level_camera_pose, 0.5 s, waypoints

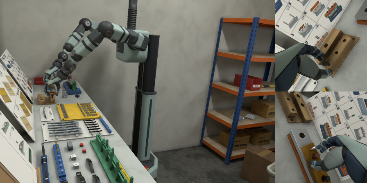R -560 407 1557, -1 100 0, -68 -1 -73, 35, tips 13 16 105, 20 63 106, 5 64 106, -8 34 55. L -469 416 1334, 0 100 0, 98 0 21, 33, tips 13 -17 105, 20 -63 106, 5 -63 105, -8 -34 55. Base. Camera 470, 2 26 97, 100 -8 0
R360602639499600500432499427035t500500500i500500500m500500500r500500500 L383604584500600500598500521033t500500500i500500500m500500500r500500500 B500500500

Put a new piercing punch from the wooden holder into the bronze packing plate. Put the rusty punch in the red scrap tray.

R360602639499600500432499427024t500504500i499495499m500495499 L383604584500600500598500521028t500499500i499506499m500503499r500500501
